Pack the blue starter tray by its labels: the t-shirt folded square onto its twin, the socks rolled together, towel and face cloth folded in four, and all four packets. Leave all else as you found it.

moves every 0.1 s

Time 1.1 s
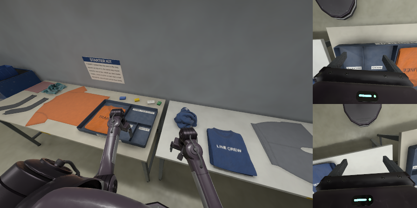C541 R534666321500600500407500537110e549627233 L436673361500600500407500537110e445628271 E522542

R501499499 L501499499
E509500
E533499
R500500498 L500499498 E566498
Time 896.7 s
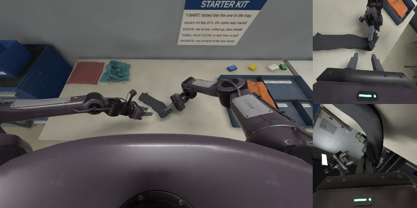C563 R510656316420512441551564443005e568583305 L486644312567572521559467426041e375563273 E500563

R500498499490502493500
R500497499487502490500e500500500
R499498500486502490500
R499498500486502490500e499499500
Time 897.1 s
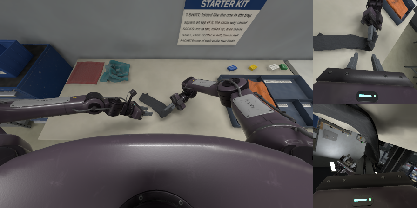C563 R509655317420511441557544431005e568583305 L486644312567572521559467426041e375563273 E500563

R499498500486503490500
R500498500486503490500
R500498500486502490500e496500501
R500498500486502490500
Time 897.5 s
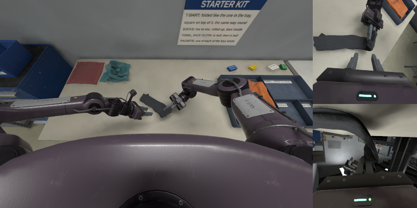C563 R509655318420511442559519422005e569583305 L486644312567572521559467426041e375563273 E500563

R500499500486503490500e500500500
R499499500486503490500
R500499500486502490500e497500501
R499499500486502490500
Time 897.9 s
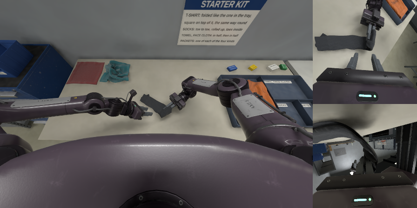C563 R509655318419511442557493418005e568583305 L486644312567572521559467426041e375563273 E500563

R500499500486503490500e497501500
R500499500486503490500
R500500500486502490500e496501501
R499500500486502490500
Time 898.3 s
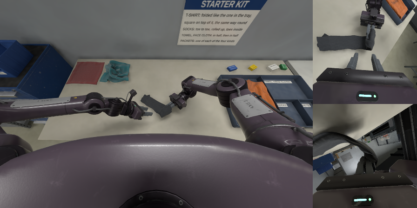C563 R508655319419512443551467421005e568583305 L486644312567572521559467426041e375563273 E500563

R499500501486503490500e498501500
R499500501486503490500
R500501500486503490500e494502500
R499502501486503490500e496502500
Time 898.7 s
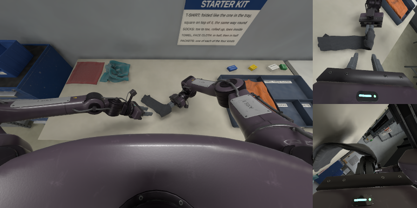C563 R508656320418512444542446427005e567584305 L486644312567572521559467426041e375563273 E500563

R499501501486502490500
R499501501487502490500
R499501501487503489500e496501500
R499502500486503489500
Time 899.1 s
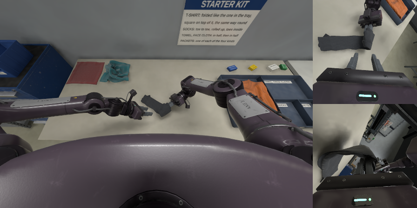C563 R507657321418514444527424441005e565584305 L486644312567572521559467426041e375563273 E500563

R500502501486503490500
R499502501486503490500e493503500
R499502501486503490500
R500502501487504490500e497502499
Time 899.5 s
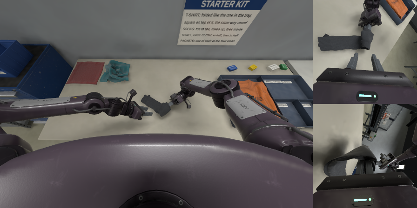C563 R507658322418515445514411456005e563585305 L486644312567572521559467426041e375563273 E500563

R500503501487504490500
R499503501486503490500e494503499
R499504500486503490500
R499504501486503490500
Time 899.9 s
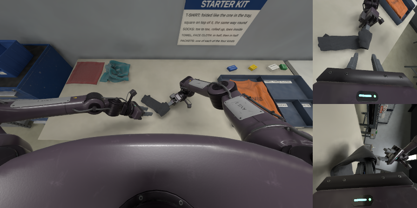C563 R506660323418516446497403475005e561586304 L486644312567572521559467426041e375563273 E500563

R499504501486503490500e494503499
R499504501487503490500e499502499
R501503501489503492500e499502499
R501502500492502494500
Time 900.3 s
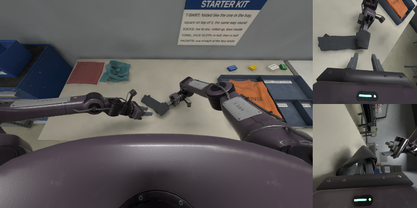C563 R506663325418518446482402496005e560588304 L486644312567572521559467426041e375563273 E500563

R500500499
hold
hold
hold
hold
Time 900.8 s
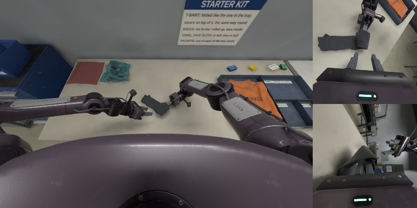C563 R506663325418518446480402497005e559588304 L486644312567572521559467426041e375563273 E500563

R501500498497501498500
R501501499493502495500
R500501499490503492500e498501499
R499502499488504490500
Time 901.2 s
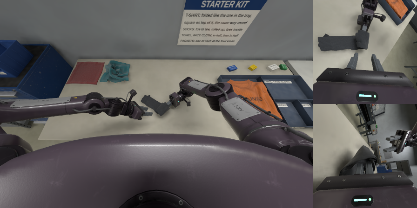C563 R506664325418519447472405509004e559588304 L486644312567572521559467426041e375563273 E500563

R500502500487504490500
R500503499487503490500
R500502499487503489500
R500502500487504489500e498501500
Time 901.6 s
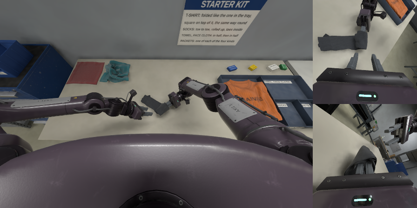C563 R506666326418522447458414530004e556589303 L486644312567572521559467426041e375563273 E500563

R500502500487504490500e501501500
R500502500487504490500
R500502500487504489500
R500503499487504489500e496502499
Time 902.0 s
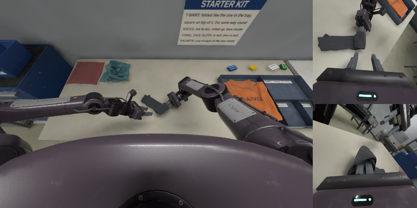C563 R505667326419525447447430548004e555589303 L486644312567572521559467426041e375563273 E500563

R500503499487504490500
R500502500487505490500
R500502500487505490500e496501499
R500502499487505490500
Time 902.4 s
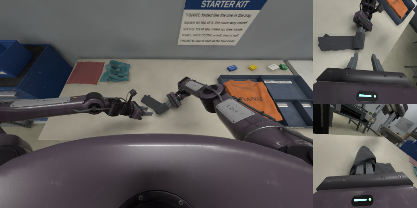C563 R505668327419527447442447562004e554590303 L486644312567572521559467426041e375563273 E500563

R500502499488505490500e500500500
R500503499487505489500
R501502500487505490500
R500502500487505490500
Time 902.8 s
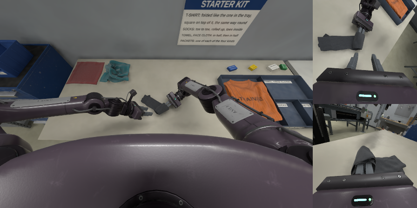C563 R505670328420529448441473576004e553591302 L486644312567572521559467426041e375563273 E500563

R499502500487505490500
R500502499488505490500e497501499
R500501499490504492500
R501500499493503494500e501499501
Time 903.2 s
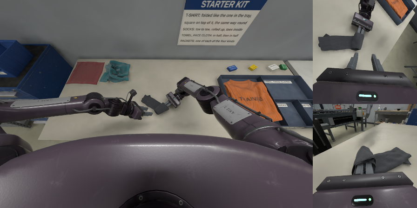C563 R504672328421532448444494583004e551591302 L486644312567572521559467426041e375563273 E500563

R501500498496501497500
R501499499
hold
hold
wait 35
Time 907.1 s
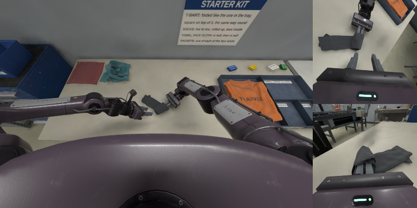C563 R504672328421532448444497583004e551591302 L486644312567572521559467426041e375563273 E500563

L498501506500499503500
L495502514501497505500
L492504522501495508500
L490507527501495511500
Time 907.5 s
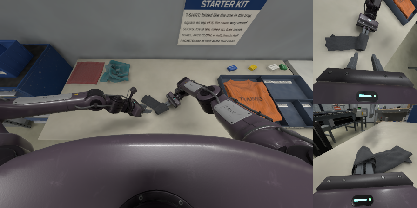C563 R505672328421532448444497583004e551591302 L484645317560576524564472428041e377563276 E500563

L489509530502494512500
L490510529502494512500
L491510527502494512500
L491511525501494511500
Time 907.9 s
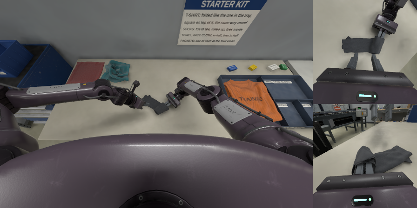C563 R504672328421532448444497583004e551591302 L479650330544585530574486434041e382563284 E500563

L491513524500494509500
L491514524499495507500
L492516524498496506500e518501518
L493518523498496506500
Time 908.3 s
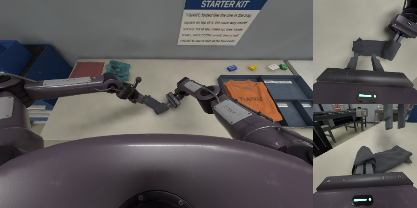C563 R504672328421532448444497583004e551591302 L475656342531590531580493440041e389564292 E500563

L493520521498496507500
L494521519498496506500
L495518515499496505500
L497513510500497504500
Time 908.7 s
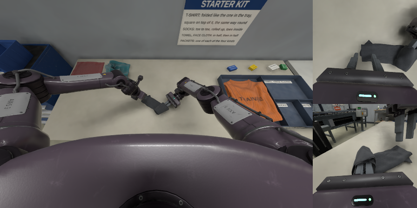C563 R504672328421532448444497583004e551591302 L472665350521593530584499445041e397567297 E500563

L499506505500499502500
hold
hold
hold
hold
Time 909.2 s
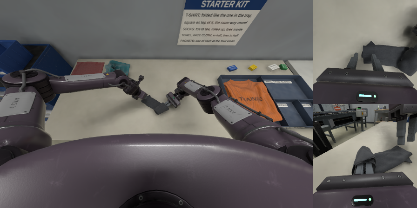C563 R504672328421532448444497583004e551591302 L471667352520593530584500446041e399568298 E500563

L500499499
L500501499500500499500
L500505499499500498500
L501511500498500497500
L501516501497500496500
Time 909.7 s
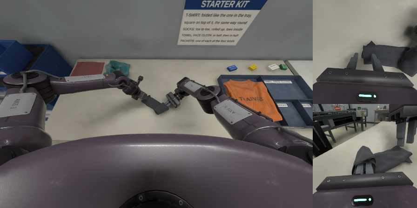C563 R504672328421532448444497583004e551591302 L471670352522593529584497446041e399569298 E500563

L501516501497500495504
L501512500498500496500
L501507499499500498500
hold
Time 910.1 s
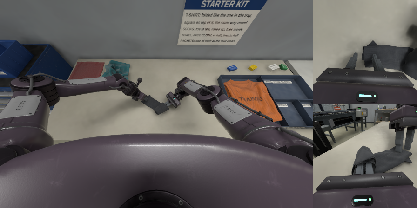C563 R504672328421532448444497583004e551591302 L471676353527593526584490446045e400572297 E500563

L501500499
hold
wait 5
L501498499
hold
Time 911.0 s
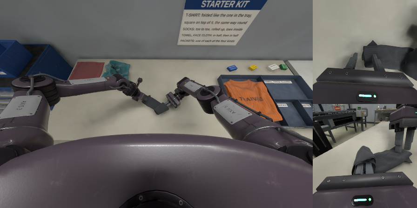C563 R504672328421532448444497583004e551591302 L472676353527593526584490446045e400572297 E500563

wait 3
L500500499
hold
L501501498
hold
hold
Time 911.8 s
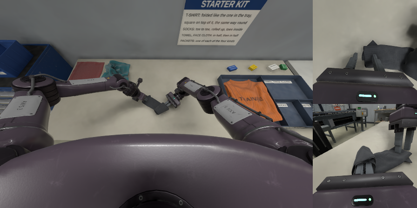C563 R504672328421532448444497583004e551591302 L472676352527593525584490446045e400573297 E500563

hold
L500500499
L500501499
L500501499
hold
L501500499
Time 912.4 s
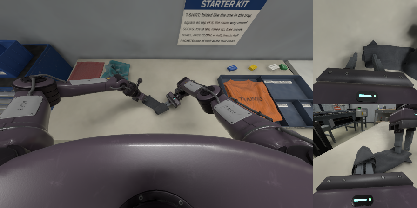C563 R504672328421532448444497583004e551591302 L472677352527593526584490446045e400573297 E500563

L501501499500500500492
L502500498
L503499497500500500484
L504499496
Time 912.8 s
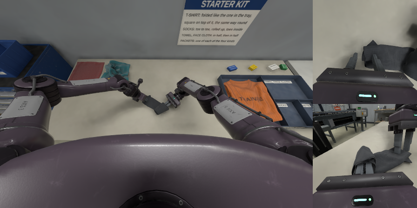C563 R504672328421532448444497583004e551591302 L472677352527593525584490446039e400573297 E500563

L504499497500500500481
L504499497
L503500497500500500490
L503501497500500500490
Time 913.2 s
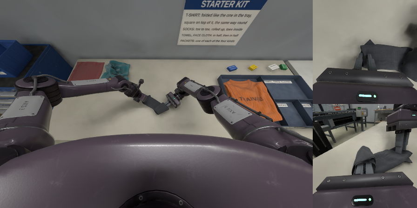C563 R504672328421532448444497583004e551591302 L474677351527593525584490446011e401573298 E500563

L503501498500500500495
L504502497500500500495
L503502497
hold
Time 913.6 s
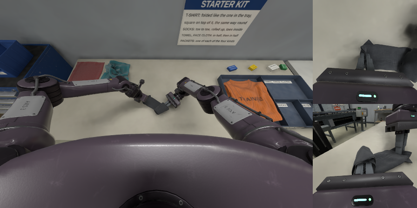C563 R504672328421532448444497583004e551591302 L475677351528593525584490446005e401574298 E500563

L501501498
L501501498500500500490
hold
hold
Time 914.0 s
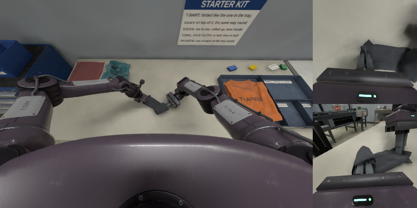C563 R504672328421532448444497583004e551591302 L475677351527593526584490446004e401574298 E500563

L502497497500501500500
L504492495500503500500
L506486495500504500500
L508482494500505500500
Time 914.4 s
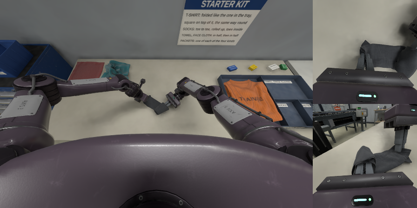C563 R504672328421532448444497583004e551591302 L477673349529593524581490443004e401572298 E500563

L509481493500505501500
L510481493501505501500
L511482493503507502500
L511483493505508504500
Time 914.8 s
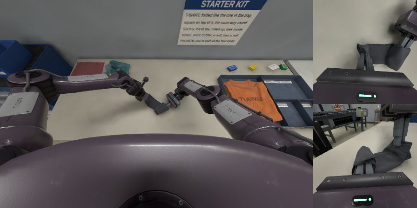C563 R504672328421532448444497583004e551591302 L481665346528593525576494435004e400569299 E500563

L512483493506507504500
L513484493507507504500
L513485493507508504500
L513486493506507504500
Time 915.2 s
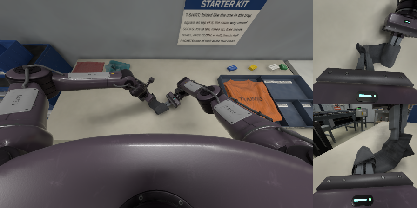C563 R504672328421532448444497583004e551591302 L486659344526592530569504428004e402566301 E500563

L511488495505506503500
L508491496503505502500
L505495497502502501500
hold
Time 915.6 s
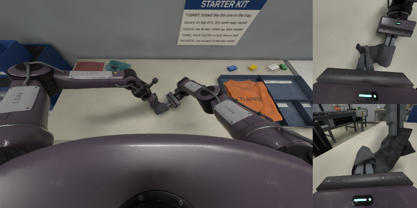C563 R504672328421532448444497583004e551591302 L490656343525591533564510424004e404564303 E500563

hold
hold
hold
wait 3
L502498498501501501500
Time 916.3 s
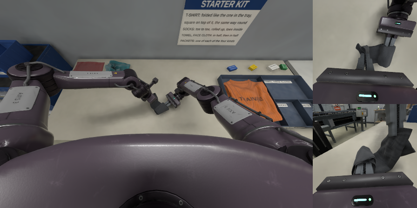C563 R504672328421532448444497583004e551591302 L490656343525591534564510424004e404565303 E500563

L503497496502502501500
L504497496502502501500
L504498496502502502500
L504498496
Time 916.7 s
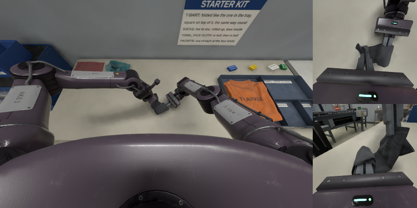C563 R504672328421532448444497583004e551591302 L492655341524590535562514423004e405564304 E500563

L504498495502501501500
L504497495502502501500
L504498495502502502500
L504498496502502502500
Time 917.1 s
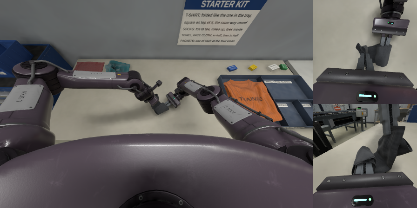C563 R504672328421532448444497583004e551591302 L493654340523590537560517422004e407564304 E500563

L504498495502502501500
L504498495502501501500
L504499495502501501500
L504499495502502502500
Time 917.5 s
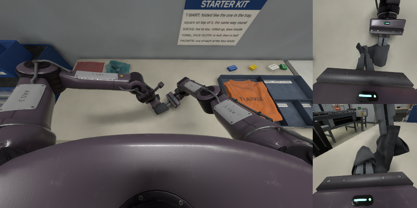C563 R504672328421532448444497583004e551591302 L495654338522589539558520421004e408564305 E500563

L504499495502502502500
L504498496502502501500
L504498495502502501500
L503499495502502502500
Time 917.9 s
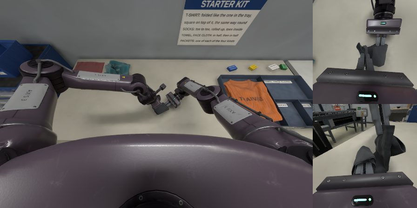C563 R504672328421532448444497583004e551591302 L497653336522589541555524420004e410564306 E500563

L504499495502502502500
L504499496502501501500
L504499496502501501500
L504499495502502502500
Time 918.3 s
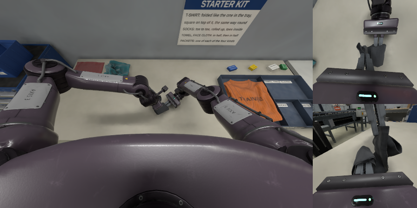C563 R504672328421532448444497583004e551591302 L498653335521588543553527419004e412565307 E500563

L503499495503502502500
L503500495503502502500
L504500495502502501500
L504500495502501501500
